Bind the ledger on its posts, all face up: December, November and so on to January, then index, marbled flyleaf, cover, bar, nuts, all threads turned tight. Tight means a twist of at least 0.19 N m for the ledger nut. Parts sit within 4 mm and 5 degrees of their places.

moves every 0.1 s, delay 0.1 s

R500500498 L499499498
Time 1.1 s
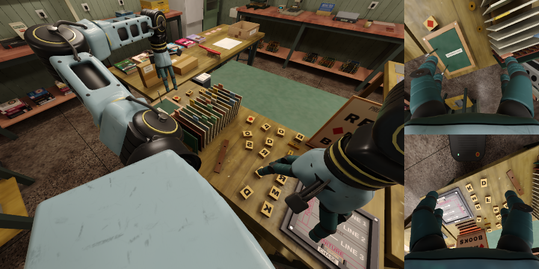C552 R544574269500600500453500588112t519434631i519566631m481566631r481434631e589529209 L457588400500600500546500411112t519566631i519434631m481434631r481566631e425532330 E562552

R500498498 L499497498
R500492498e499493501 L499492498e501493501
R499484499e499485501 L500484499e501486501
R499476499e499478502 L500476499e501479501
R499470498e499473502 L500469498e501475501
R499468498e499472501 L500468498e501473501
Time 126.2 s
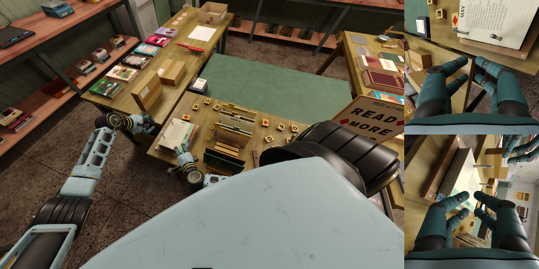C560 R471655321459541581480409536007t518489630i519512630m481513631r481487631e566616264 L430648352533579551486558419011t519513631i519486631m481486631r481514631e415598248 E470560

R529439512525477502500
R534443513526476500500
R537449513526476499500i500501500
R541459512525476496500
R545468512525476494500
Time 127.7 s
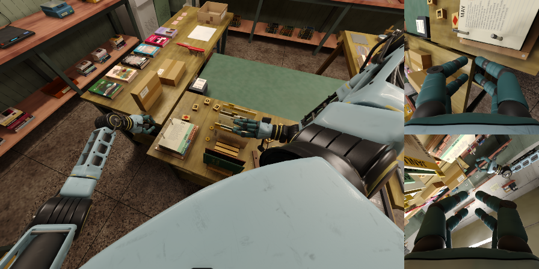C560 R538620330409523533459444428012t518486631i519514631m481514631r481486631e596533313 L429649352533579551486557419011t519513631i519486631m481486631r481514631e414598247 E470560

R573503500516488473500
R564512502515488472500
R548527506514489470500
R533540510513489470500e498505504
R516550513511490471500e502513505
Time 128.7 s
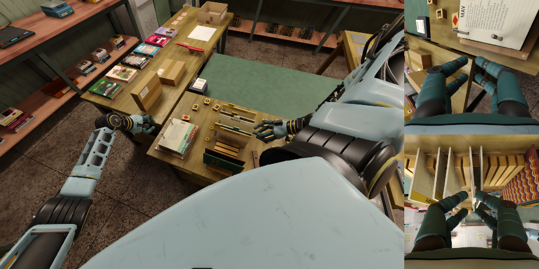C560 R566644337433570525464499407012t518486631i519514631m481514631r481486631e592530316 L429649352533579551486557419011t519513631i519486631m481486631r481514631e414598247 E470560

R498501499
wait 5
R499499498
hold
R499499498
hold
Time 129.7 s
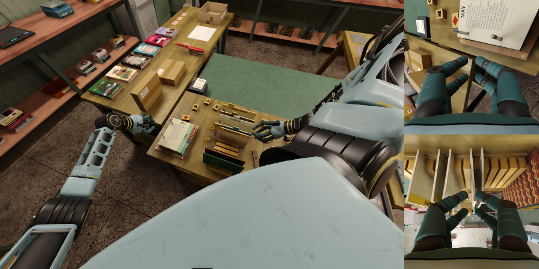C560 R565645337434571525464499407012t518486631i519514631m481514631r481486631e592531316 L429649352533579551486557419011t519513631i519486631m481486631r481514631e414598247 E470560

hold
R495503500
R489508501501500500500
R483514503
R480517504
R481516504
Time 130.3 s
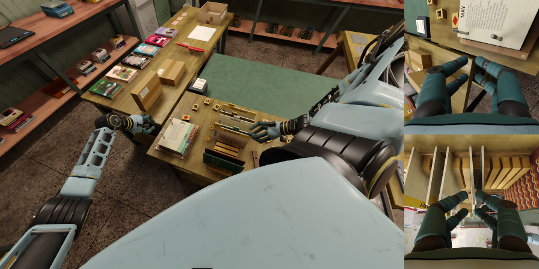C560 R562649338434570526464500407012t518486631i519514631m481514631r481486631e594533315 L429649352533579551486557419011t519513631i519486631m481486631r481514631e414598247 E470560

R484513504
R490508502
hold
hold
hold
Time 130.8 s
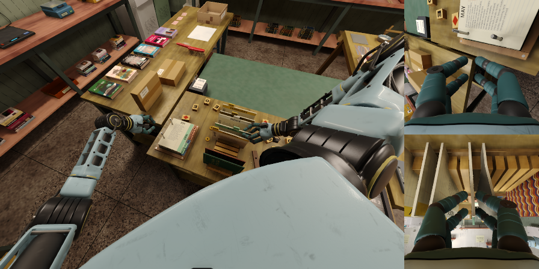C560 R557653340434571526464500407012t518486631i519514631m481514631r481486631e597539314 L429649352533579551486557419011t519513631i519486631m481486631r481514631e414598247 E470560

Rt500504500i500495500m500496500r500504500
hold
Rt500504500i500495500m500496500r500504500
Rt500504500i500495500m500496500r500504500
Rt500504500i500495500m500496500r500504500
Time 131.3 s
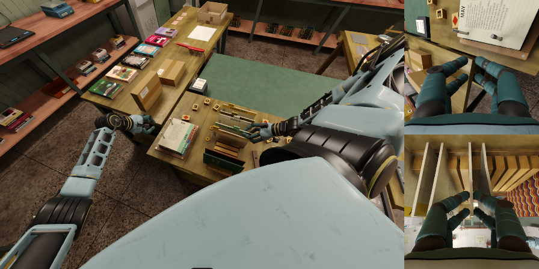C560 R557653340434571526464500407003t518490631i519510631m481510631r481489631e597539314 L429649352533579551486557419011t519513631i519486631m481486631r481514631e414598247 E470560

Rt500499500i500499500m500496500r500504500
Rt500505498i500490496m500492497r500508497
Rt500517491i500473484m500475485r500525485
Rt500527483i500462470m500463471r500537471
Rt500529480i500460465m500461466r500540466
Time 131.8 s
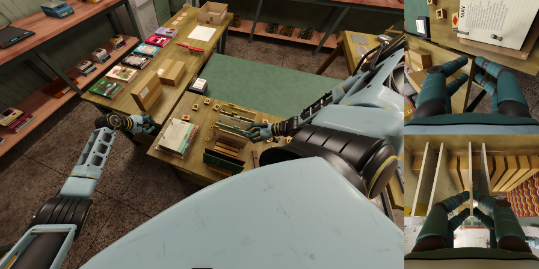C560 R557653340434571526464500407000t518492630i519507631m481507631r481492631e597539314 L429649352533579551486557419011t519513631i519486631m481486631r481514631e414598247 E470560

R501498498r500539467
R506492496m500462467
R514484493
R526472488
R537462484e480466507
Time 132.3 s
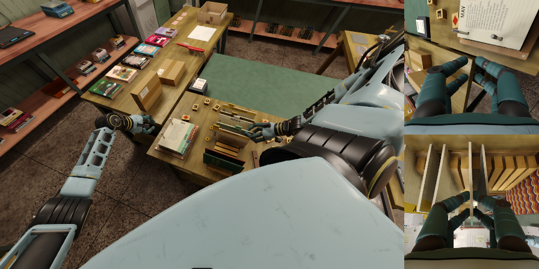C560 R559650339434571526464500407000t518493630i519506631m481507630r481493630e596537314 L429649352533579551486557419011t519513631i519486631m481486631r481514631e414598247 E470560

R546453480e477463506
R552448478e477466504
R555445477
R556443476
R556443476
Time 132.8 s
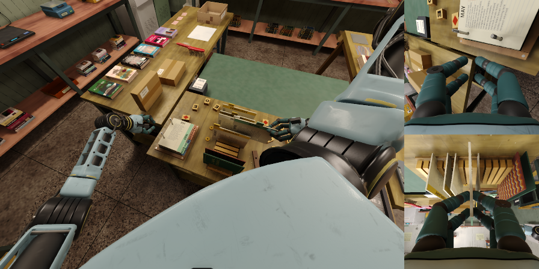C560 R580631331435571526464500407000t518493630i519506631m481507630r481493630e587522316 L429648352533579551486557419011t519513631i519486631m481486631r481514631e414598247 E470560

R556443476e493486496
R554443475500500502500e498492496
R547446475499500504500
R520462478495502513500
R488483481491504522500
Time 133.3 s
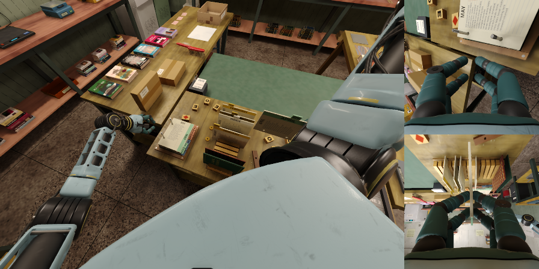C560 R602607322433570526463499407000t518493630i519506631m481507630r481493630e584515314 L429648352533579551486557419011t519513631i519486631m481486631r481514631e414598247 E470560

R459503486488505529500
R442514490487506531500e515520500
R432519493487507532500e515523501
R426520493487509531500
R422519492488511530500t500527482
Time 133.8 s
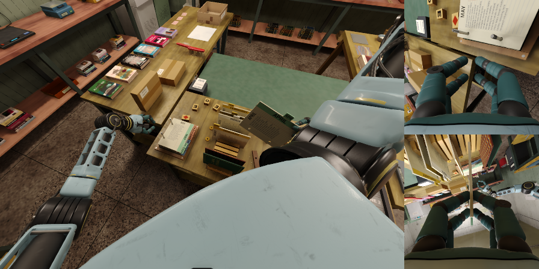C560 R582609317412542523462468413000t518493630i519506631m481507630r481493630e589521313 L429648352533579551486557419011t519513631i519486631m481486631r481514631e414598247 E470560

R420517491488513528500
R419515491488514527500
R418514492488514525500
R418513492488515524500
R417513492488516523500
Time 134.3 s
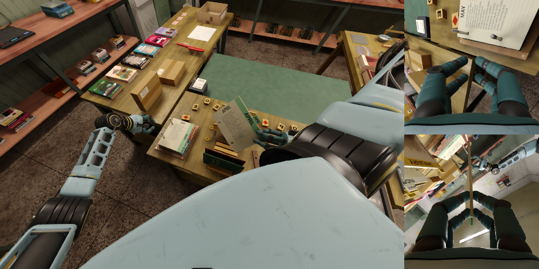C560 R549616315408510537465440428000t518493630i519506631m481507630r481493630e598533310 L429648352533579551486557419011t519513631i519486631m481486631r481514631e414598248 E470560

R417512492488516522500
R416511492487516521500
R416511493487516521500
R416511494487516521500
R416513496487517522500
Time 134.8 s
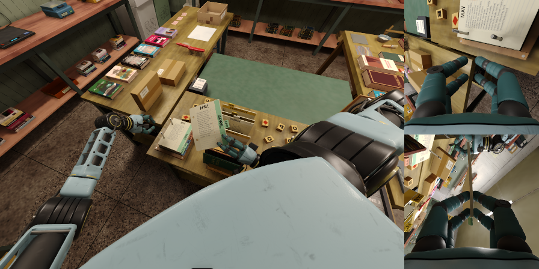C560 R515621313419489558473419448000t518493630i519506631m481507630r481493630e606564300 L429648352533579551486557419011t519513631i519486631m481486631r481514631e414598248 E470560

R416515499487517522500
R417519504487517523500
R420522510486516524500
R429530522486515525500
R439538531487513525500
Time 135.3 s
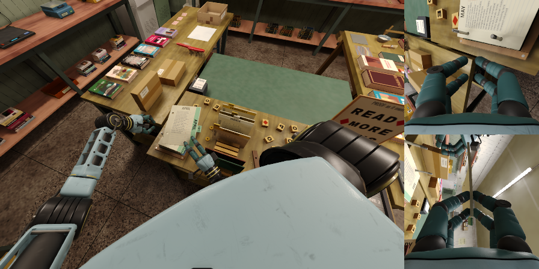C560 R483628316443477579494405468000t518493630i519506631m481507630r481493630e586605281 L429648352533579551486558419011t519513631i519486631m481486631r481514631e414598248 E470560

R453547533489510521500
R465551528491507515500
R480545517491505506500
R492534508490503498500
R500524501488502493500
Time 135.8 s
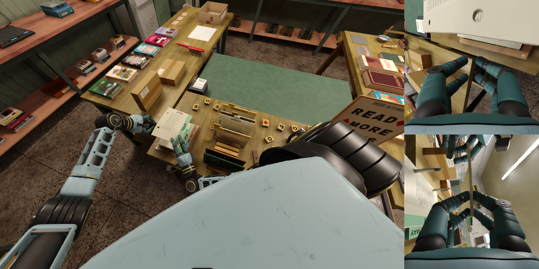C560 R467646327459476588514403480000t518493630i519506631m481507630r481493630e555618276 L430649352533579551486558419011t519513631i519486631m481486631r481514631e415598247 E470560

R504520498487501491500e508500496
R505517498487501491500
R504514499489501492500
R503509499492500494500
hold
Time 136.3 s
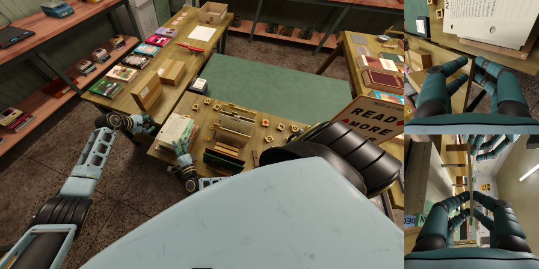C560 R468655328460496591502400497000t518493630i519506631m481507630r481493630e555618274 L430648352533579551486558419011t519513631i519486631m481486631r481514631e415598248 E470560

hold
R501500499
hold
hold
hold
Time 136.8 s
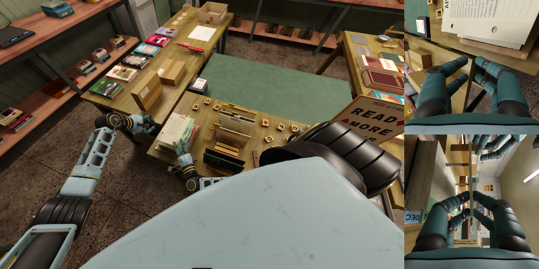C560 R468655328459500591500400499000t518493630i519506631m481507630r481493630e557618273 L430648352533579551486558419011t519513631i519486631m481486631r481514631e415598248 E470560

hold
R501500500
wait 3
R498500501500501500500
R496501503499501500500
R495501504
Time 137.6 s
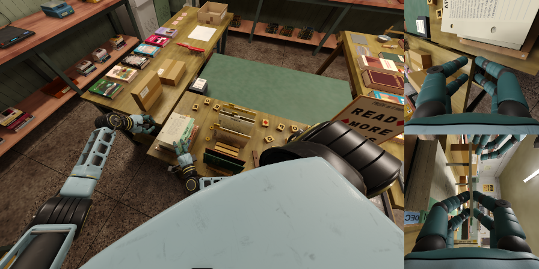C560 R468656328460500591500400499000t518493630i519506631m481507630r481493630e556618273 L430648352533579551486558419011t519513631i519486631m481486631r481514631e415598248 E470560

R495501503499501499500
R496501500
R497501498499500499500
R499501498
R501501499499500500500t500526483r500539467
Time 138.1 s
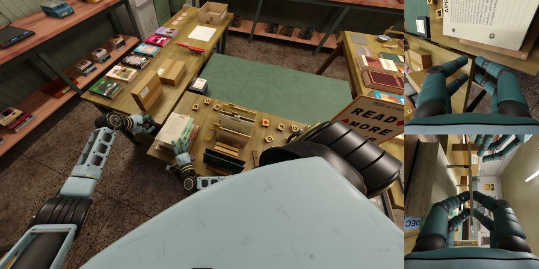C560 R466656329460501592499400501000t518493630i519506631m481507630r481493630e554618273 L430648352533579551486558419011t519513631i519486631m481486631r481514631e415598248 E470560

R501504500498500499500
R501506500496500499500
hold
R501503499
hold
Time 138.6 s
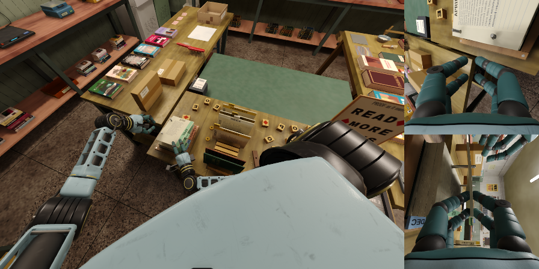C560 R466658329460505592498400505000t518493630i519506631m481507630r481493630e554618273 L430648352533579551486558419011t519513631i519486631m481486631r481514631e415598248 E470560

hold
hold
R500500499499500499500t500520488i500467476m500469477r500532477
R500500499497500498500t500507497i500487494m500488494r500512494
R501501499495500497500t500499500i500501500m500501500r500499500
R501502499492500497500t500497500i500503500m500503500r500497500
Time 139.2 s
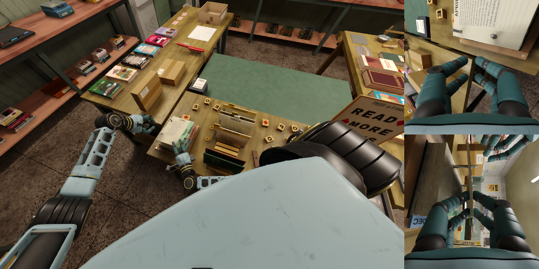C560 R466659329460507592497400506000t518492630i519507631m481507630r481493630e554618272 L430648352533579551486558419011t519513631i519486631m481486631r481514631e415598248 E470560

R501504499489500495500t500496500i500504500m500504500r500496500
R501505500486500494500
R500506499482500493500
R500506499480500492500t500501500e504499493
R501506497481500492500t500501500
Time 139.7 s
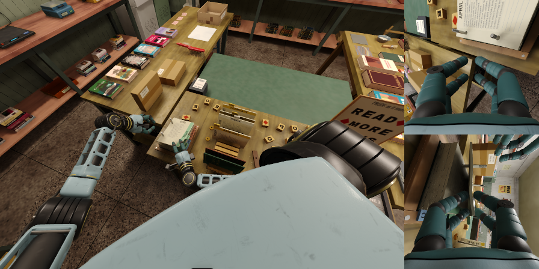C560 R466661329462525589490403523007t518487630i519511631m481512630r481488631e557618270 L430648352533579551486558419011t519513631i519486631m481486631r481514631e415598248 E470560

R502505494484500493500
R506503486489500495500
R509499479
R512488478501498500500
R512476483506495502500
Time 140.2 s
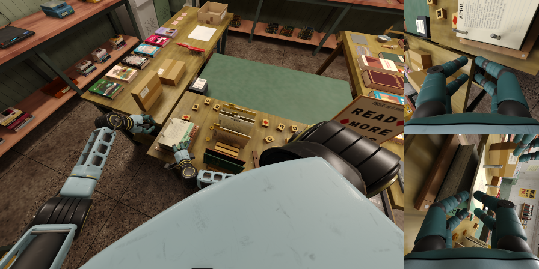C560 R468664326465546581481411542007t518488630i519511631m481512630r481488631e559617266 L430649352533579551486558419011t519513631i519486631m481486631r481514631e415598248 E470560

R511463495511491504500t500499500i500503500m500501500r500499500
R511454506516487505500t500498500m500502500
R514449516520482505500t500498501r500498501
R517447522523478505500
R522449525523476503500
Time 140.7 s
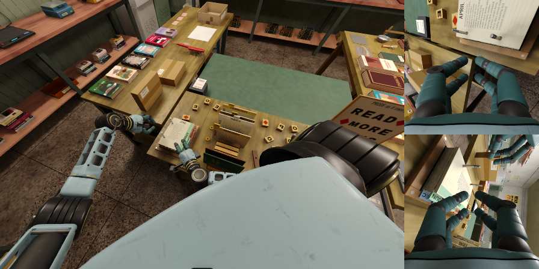C560 R472649324452532582481405526011t518487630i519514631m481513631r481487631e572614269 L430649352533579551486558419011t519513631i519486631m481486631r481514631e415598248 E470560

R526453526523474502500t500499500
R531459527521473499500
R535466528520472496500
R540473528518471492500
R545478528517471489500
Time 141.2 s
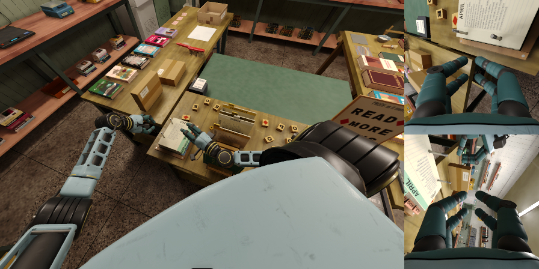C560 R482630334424509565479403489012t518486631i519514631m481514631r481486631e594596288 L430649352533579551486558419011t519513631i519486631m481486631r481514631e414598248 E470560

R552481525516473486500
R560482523515474484500
R568483519515476482500
R574484516515478481500
R577485511514480480500
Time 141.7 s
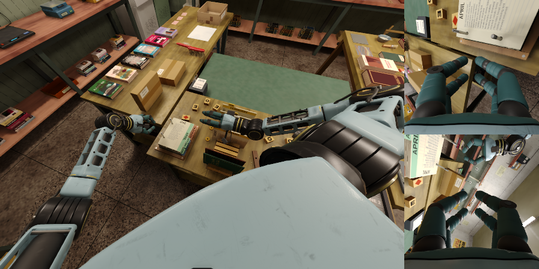C560 R504622344407514533472414458013t518485631i519514631m481514631r481486631e604559305 L430649352533579551486557419011t519513631i519486631m481486631r481514631e414598247 E470560

R578486507514483479500
R579487504513485478500
R580489503514486478500
R580492502514487478500
R580496502516487478500
